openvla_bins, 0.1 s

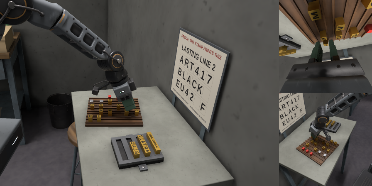R -38 44 899, 32 82 48, -12 -47 88, 23. Camera 1369, 8 -89 -45

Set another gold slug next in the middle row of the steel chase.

128 131 129 128 128 128 62
